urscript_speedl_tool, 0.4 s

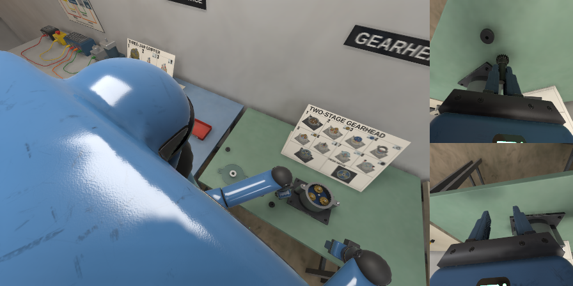R 461 760 15, 24 95 19, -84 11 52, 50. L 309 786 243, 32 95 5, -14 -1 99, 15. Base. Head 52 57. Camera 852, 0 84 55, 100 0 0

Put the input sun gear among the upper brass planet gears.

speedl(in_tool([0.000, 0.000, 0.000, 0.00, 0.00, 0.00]), a=5) # right
rq_move(120) # right
speedl(in_tool([-0.189, -0.036, -0.120, -0.04, 0.11, 0.01]), a=5) # left
rq_move(255) # left
set_base([0.000, 0.000, 0.000])
set_head([0.00, 0.00])
